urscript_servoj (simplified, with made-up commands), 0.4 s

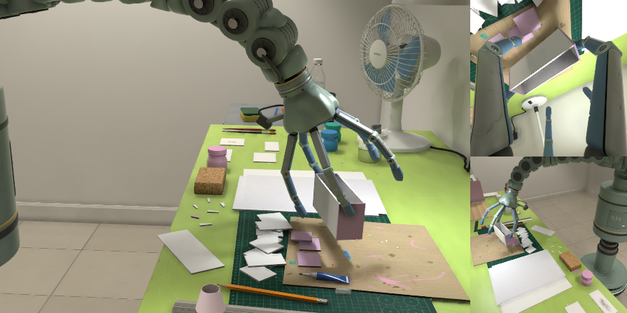R joints 45 27 9 5 13 18 -34, 501 -619 116, 41 -28 -87, 71 -50 50, 169, tips 0 -91 191, 79 -26 190, 53 73 191, -53 73 191, -78 -25 190. Torso joints 113. Camera -273 -1178 455, 64 71 -29, 74 -67 2
servoj([0.7922, 0.4646, 0.1518, 0.0868, 0.2339, 0.3133, -0.5901])
rq_move(18)
set_thumb([0.000, -0.091, 0.191])
set_index([0.079, -0.026, 0.190])
set_middle([0.053, 0.073, 0.191])
set_ring([-0.053, 0.073, 0.191])
set_little([-0.078, -0.025, 0.190])
set_torso([0.113])

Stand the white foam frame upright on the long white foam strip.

servoj([0.6679, 0.3517, 0.3354, 0.2233, 0.0928, 0.2494, -0.9092])
set_index([0.056, -0.019, 0.192])
set_middle([0.054, 0.074, 0.191])
set_ring([-0.054, 0.074, 0.191])
set_little([-0.056, -0.019, 0.192])
